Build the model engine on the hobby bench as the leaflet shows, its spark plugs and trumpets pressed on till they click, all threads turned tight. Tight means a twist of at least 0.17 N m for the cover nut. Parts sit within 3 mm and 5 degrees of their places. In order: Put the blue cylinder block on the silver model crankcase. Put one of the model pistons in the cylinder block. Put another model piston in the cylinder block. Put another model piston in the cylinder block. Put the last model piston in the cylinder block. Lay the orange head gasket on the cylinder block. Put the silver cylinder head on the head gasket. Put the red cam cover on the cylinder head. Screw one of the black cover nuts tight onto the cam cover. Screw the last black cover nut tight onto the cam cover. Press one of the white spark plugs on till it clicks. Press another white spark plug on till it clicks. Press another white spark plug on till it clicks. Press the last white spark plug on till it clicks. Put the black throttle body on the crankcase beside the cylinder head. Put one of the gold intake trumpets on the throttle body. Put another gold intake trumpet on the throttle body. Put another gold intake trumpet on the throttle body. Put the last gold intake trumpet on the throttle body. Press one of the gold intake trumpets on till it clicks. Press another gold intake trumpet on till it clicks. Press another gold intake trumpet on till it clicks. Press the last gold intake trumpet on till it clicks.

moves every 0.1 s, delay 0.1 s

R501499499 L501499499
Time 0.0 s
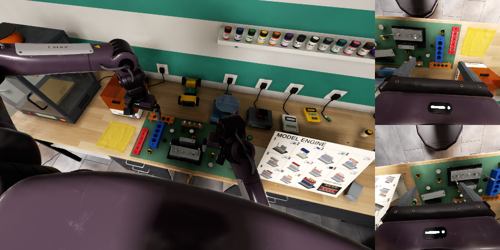C559 R536653306500600500403500524110e560624223 L459640344500600500403500524110e402543306

B501504501
B502515503
R499500499 B504528505
L495501500 B505537506
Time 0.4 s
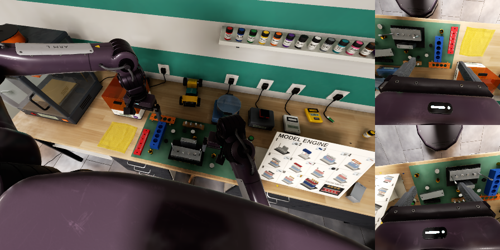C559 R535653307499600500403499524110e557624224 L457639344499600500403499524110e399543307

B505541507
B505538507
B504528505
B502513502
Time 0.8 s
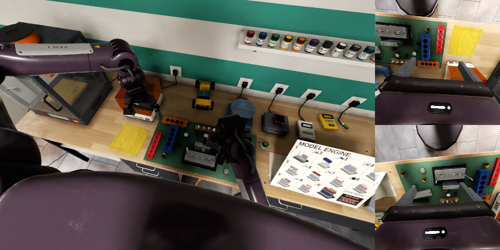C559 R537653306501600500403501524110e564624221 L460641343501600499403501524110e405543305

hold
hold
hold
hold
